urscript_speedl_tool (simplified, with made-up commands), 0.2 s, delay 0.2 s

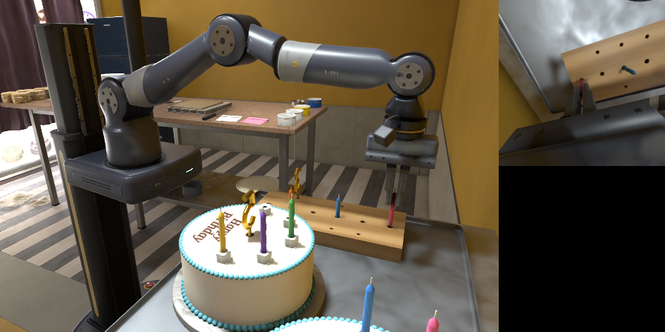R 260 284 576, -1 100 -1, -90 -1 43, 7. Base. Camera 378, -1 35 94, 100 2 0

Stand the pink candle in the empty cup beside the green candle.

speedl(in_tool([0.148, 0.118, -0.108, 0.00, 0.00, 0.00]), a=5)
rq_move(245)
set_base([0.000, 0.000, 0.00])
